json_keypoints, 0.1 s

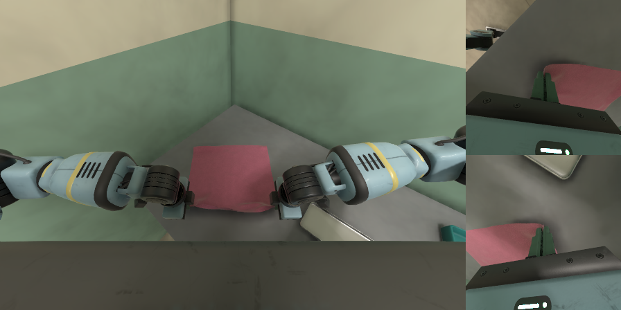R 347 -153 52, 14 0 -99, -99 0 -14, 2. L 348 158 52, 15 -1 -99, 99 0 15, 2. Base. Head 0 52. Camera 155 0 571, 62 0 -78, 0 -100 0
{"right": {"points": [329.6, -153.4, 171.1, 357.5, -153.0, 53.9, 335.8, -153.1, 50.7]}, "left": {"points": [330.5, 158.9, 170.5, 359.1, 157.6, 53.4, 337.1, 157.6, 50.1]}, "base": [0.0, 0.0, 0.000], "head": [0.000, 0.902]}

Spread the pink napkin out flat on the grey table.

{"right": {"points": [306.2, -154.0, 149.4, 329.9, -153.0, 31.3, 310.0, -153.1, 29.0]}, "left": {"points": [306.7, 158.9, 148.7, 333.9, 157.7, 31.1, 308.8, 157.7, 28.0]}, "base": [0.0, -0.1, 0.000], "head": [-0.002, 0.901]}
